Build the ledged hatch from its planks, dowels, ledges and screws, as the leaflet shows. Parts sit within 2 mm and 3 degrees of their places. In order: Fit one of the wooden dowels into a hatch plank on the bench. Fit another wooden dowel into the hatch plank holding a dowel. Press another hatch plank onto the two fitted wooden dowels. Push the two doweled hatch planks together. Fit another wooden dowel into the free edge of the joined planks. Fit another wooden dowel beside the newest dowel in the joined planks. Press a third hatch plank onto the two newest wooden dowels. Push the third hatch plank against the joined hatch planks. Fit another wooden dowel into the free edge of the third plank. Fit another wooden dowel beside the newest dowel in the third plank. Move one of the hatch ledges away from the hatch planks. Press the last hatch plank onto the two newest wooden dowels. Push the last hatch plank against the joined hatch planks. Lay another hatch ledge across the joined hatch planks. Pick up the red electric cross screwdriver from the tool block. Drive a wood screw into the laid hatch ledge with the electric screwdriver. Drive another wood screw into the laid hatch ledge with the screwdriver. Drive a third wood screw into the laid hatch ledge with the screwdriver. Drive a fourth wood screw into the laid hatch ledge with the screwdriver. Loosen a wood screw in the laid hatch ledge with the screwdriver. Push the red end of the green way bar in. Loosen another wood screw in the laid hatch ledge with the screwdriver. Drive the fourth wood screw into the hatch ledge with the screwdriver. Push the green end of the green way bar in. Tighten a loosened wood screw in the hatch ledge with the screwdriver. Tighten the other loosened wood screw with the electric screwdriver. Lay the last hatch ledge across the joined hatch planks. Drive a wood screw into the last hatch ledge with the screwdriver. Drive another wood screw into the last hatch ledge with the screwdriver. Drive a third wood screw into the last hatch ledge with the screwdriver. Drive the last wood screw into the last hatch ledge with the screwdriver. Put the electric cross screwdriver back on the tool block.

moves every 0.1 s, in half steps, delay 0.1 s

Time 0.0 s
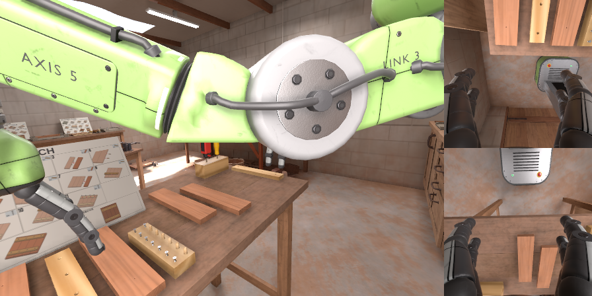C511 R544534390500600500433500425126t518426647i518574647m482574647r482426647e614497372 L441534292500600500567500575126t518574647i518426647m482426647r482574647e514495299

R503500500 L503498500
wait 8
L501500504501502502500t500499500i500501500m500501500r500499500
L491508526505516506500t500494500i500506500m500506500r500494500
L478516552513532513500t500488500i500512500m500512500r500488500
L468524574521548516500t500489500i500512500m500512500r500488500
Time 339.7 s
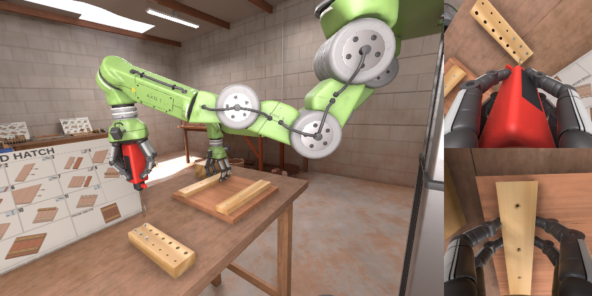C511 R490577472500600499573499432043t519471645i518530646m482530646r482471646e565515451 L438538380505600502400505492017t521516644i518482645m482484645r482518645e509497367

L500518500
L503516500
L506512501
L506510501
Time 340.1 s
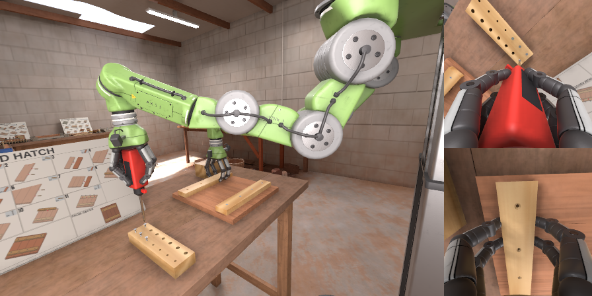C511 R490577472500600499573499432043t519471645i518530646m482530646r482471646e565515451 L438542380505600502400505492017t521516644i518482645m482484645r482518645e509500367

L506508501
L506508501
L506506498
L504508499
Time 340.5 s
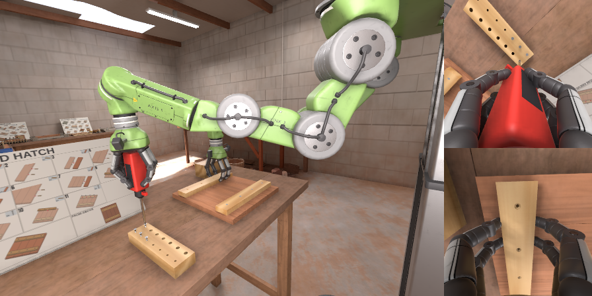C511 R490577472500600499573499432043t519471645i518530646m482530646r482471646e565515451 L438543381504600502400504492017t521516644i518482645m482484645r482518645e509501367

hold
L503506500
L502496499
L502482499
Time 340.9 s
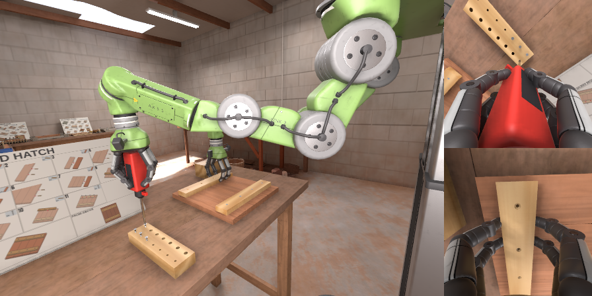C511 R490577472500600499573499432043t519471645i518530646m482530646r482471646e565515451 L438543380504600502400504492017t521516644i518482645m482484645r482518645e509501367

L502458499
L504436502
L509434511
L514446523
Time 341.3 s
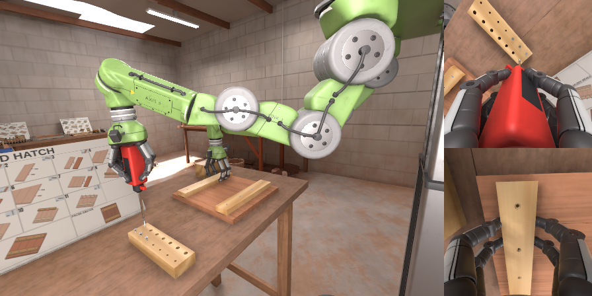C511 R490577472500600499573499432043t519471645i518530646m482530646r482471646e565515451 L438535380505600502400505492017t521516644i518482645m482484645r482518645e509493368

L521462547
L530474571
L536484590
L539488597
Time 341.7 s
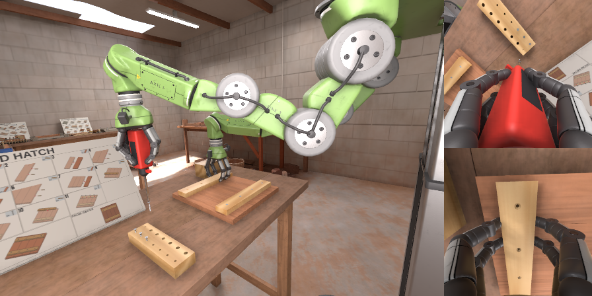C511 R490577472500600499573499432043t519471645i518530646m482530646r482471646e565515451 L442529392504600502400505492017t521516644i518482645m482484645r482518645e511490373

L542490600
L541490599
L541490599
L541490599
